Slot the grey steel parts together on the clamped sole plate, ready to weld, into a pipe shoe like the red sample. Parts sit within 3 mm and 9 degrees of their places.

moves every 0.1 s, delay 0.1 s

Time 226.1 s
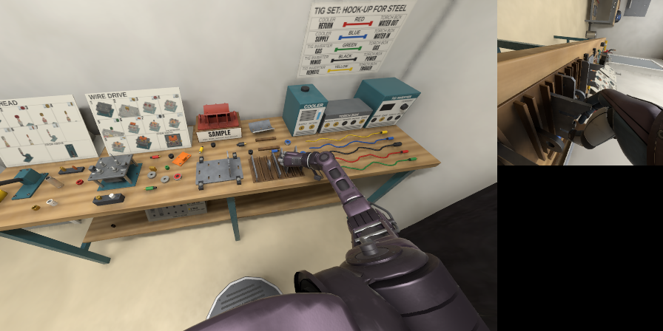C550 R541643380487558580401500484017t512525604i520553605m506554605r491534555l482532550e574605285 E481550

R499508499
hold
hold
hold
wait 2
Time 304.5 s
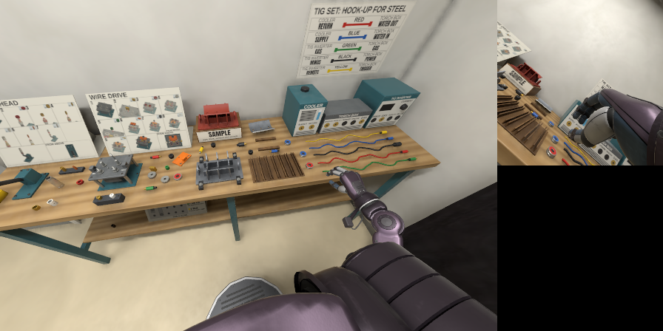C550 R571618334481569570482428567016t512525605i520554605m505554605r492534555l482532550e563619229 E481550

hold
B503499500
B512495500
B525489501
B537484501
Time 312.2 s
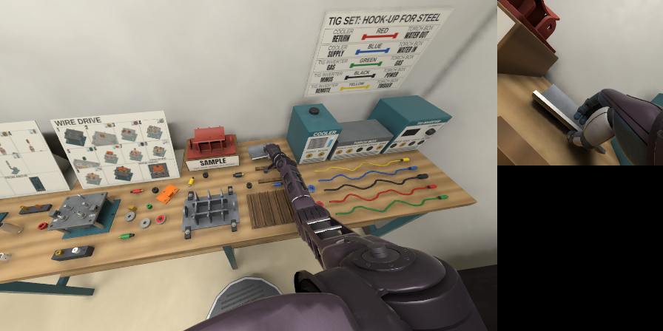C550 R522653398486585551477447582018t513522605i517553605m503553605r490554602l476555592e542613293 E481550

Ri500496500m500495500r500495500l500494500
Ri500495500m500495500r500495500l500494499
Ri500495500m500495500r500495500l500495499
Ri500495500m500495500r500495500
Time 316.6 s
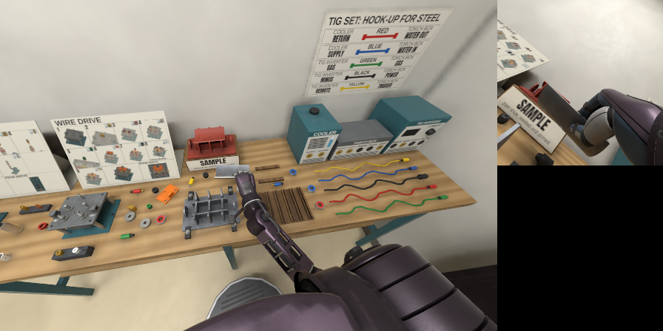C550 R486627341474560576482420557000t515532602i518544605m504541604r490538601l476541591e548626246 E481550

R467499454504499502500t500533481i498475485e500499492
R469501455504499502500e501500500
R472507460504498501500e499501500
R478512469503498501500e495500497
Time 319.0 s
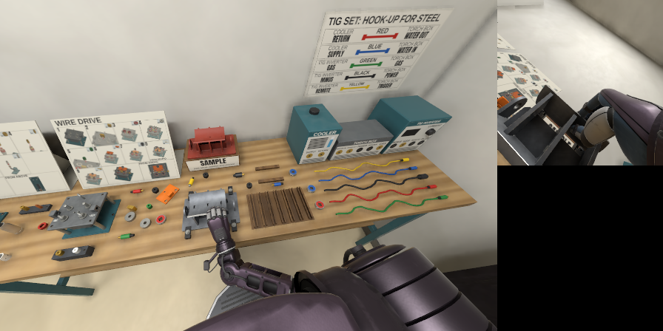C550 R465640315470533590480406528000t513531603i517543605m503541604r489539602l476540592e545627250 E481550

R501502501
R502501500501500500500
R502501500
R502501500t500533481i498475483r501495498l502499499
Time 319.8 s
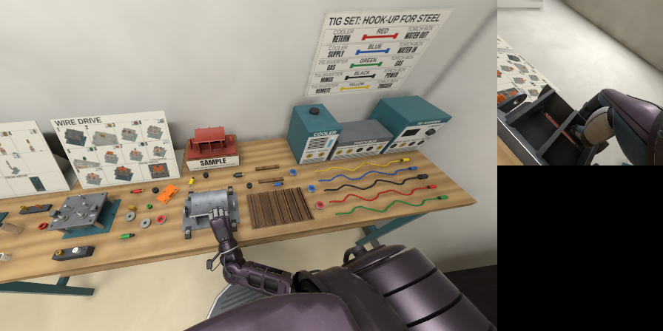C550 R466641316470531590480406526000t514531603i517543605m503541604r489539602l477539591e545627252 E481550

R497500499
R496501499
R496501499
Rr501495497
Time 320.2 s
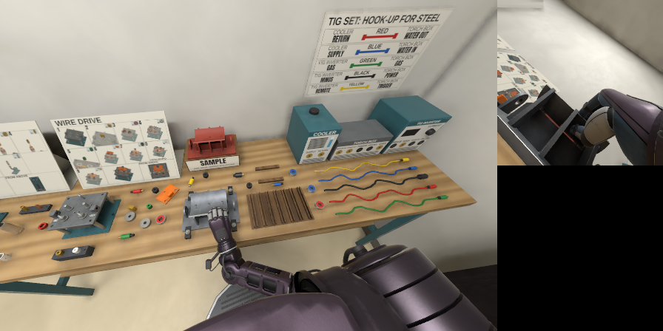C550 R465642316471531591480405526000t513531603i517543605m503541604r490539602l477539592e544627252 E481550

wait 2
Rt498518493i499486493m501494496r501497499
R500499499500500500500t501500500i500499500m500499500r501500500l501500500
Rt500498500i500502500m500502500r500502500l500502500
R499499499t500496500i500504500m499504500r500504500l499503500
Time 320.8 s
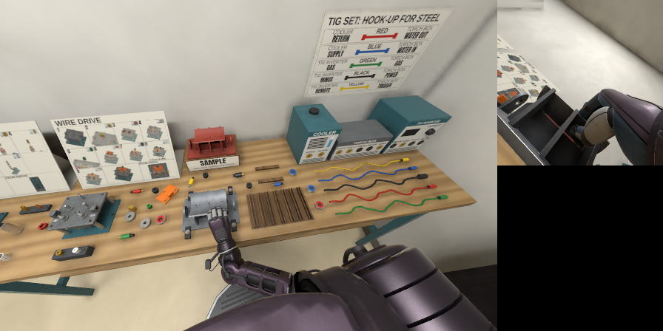C550 R465641316471531590480406526000t514530603i517544605m504541604r490539602l477539592e544627252 E481550

R500496495t499494500i500508499m500511500r499511500l499514501
R501492491t499494501i500509500m500511501r500514501l500512500
R501488487t499497501i500506501m500507501r500510500
R502485485t499501501l501505499
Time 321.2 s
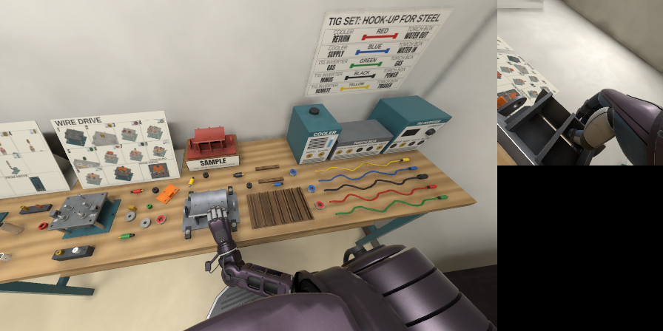C550 R466640314471531590480405526015t513524603i517551604m503551605r489549602l476550592e545627251 E481550

R502482482m500501500
R502480482t500502500
R502483485
R501488489
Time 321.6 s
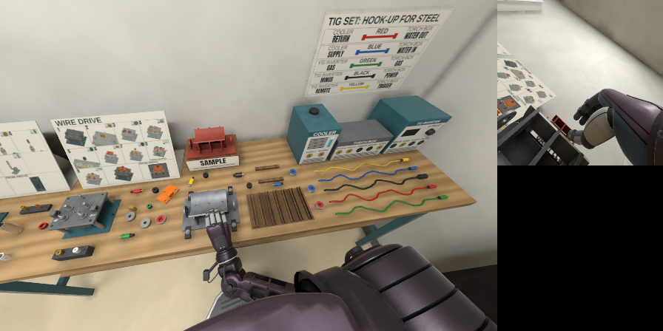C550 R467632307471531590480406526017t512524604i517554606m503554605r490554602l477555591e549626245 E481550

R500494495
hold
R499500500
hold
hold
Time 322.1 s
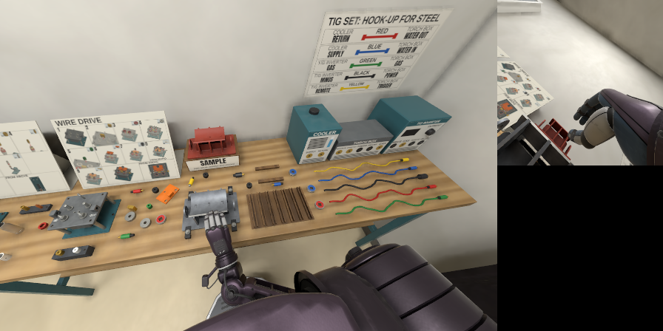C550 R467629304471531591480405526016t512525604i517554606m503554605r490554602l477555591e550626243 E481550

hold
R498501501
hold
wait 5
R500495494t500488500i500512500m500512500r500511500l500513500
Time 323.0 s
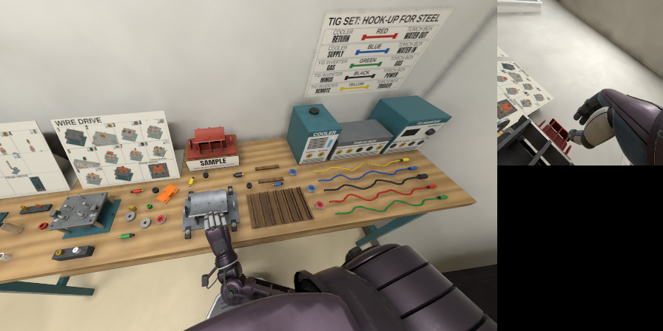C550 R467629304471531591480405526016t512525604i517554606m503554605r490554602l477555591e550626243 E481550

R501489488t500477500i500523499m500520500r500518501l498521500
R502482480t500480500i500520499r500516501l499519499
R503477474m500512500r500513499l501510499
R504475473r500507499l501503499e507495476
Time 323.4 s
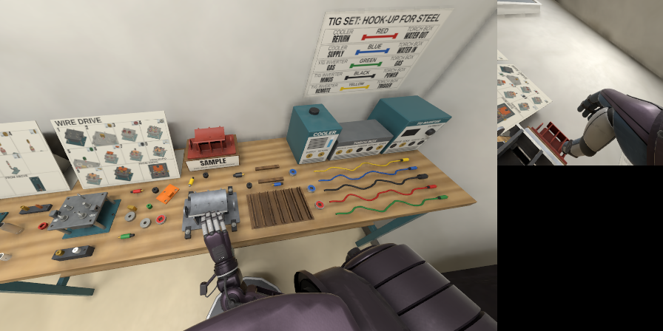C550 R468623298471531590480405526056t512505605i517575605m503572605r490571603l476576591e551625239 E481550

R504476475
R502481480
R501487486
R500493494
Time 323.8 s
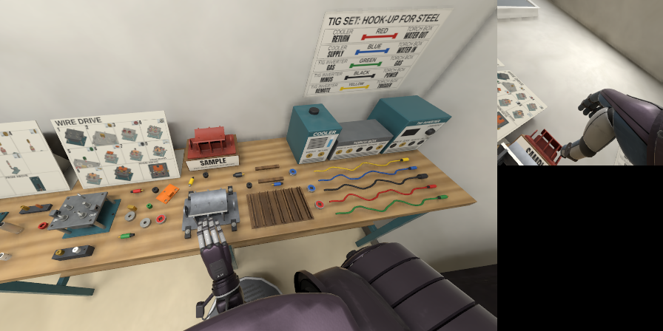C550 R469614288471531590480406526061t512502604i517576605m503576605r490576602l477576591e554623231 E481550

hold
hold
hold
hold
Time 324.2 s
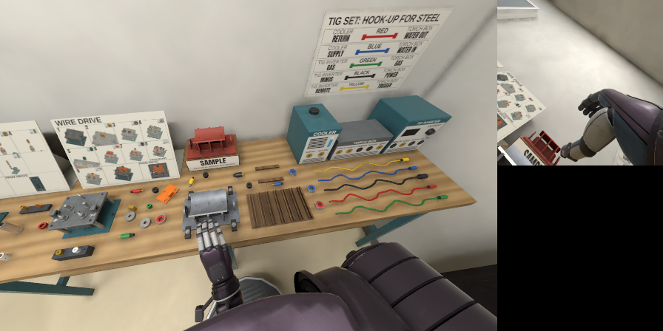C550 R470613287471531591480405526061t512502604i517576605m503576605r490576602l477576591e554622229 E481550

hold
hold
hold
hold
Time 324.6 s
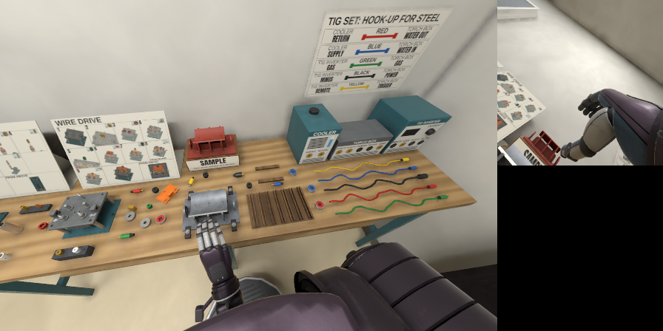C550 R470613287471531591480405526061t512502604i517576605m503576605r490576602l477576591e554622229 E481550

hold
hold
hold
hold
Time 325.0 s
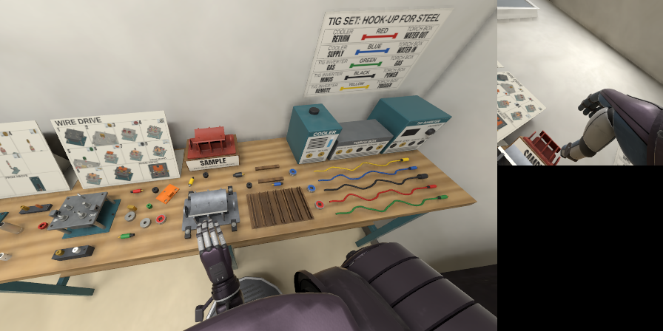C550 R470613287471531591480405526061t512502604i517576605m503576605r490576602l477576591e554622229 E481550

done
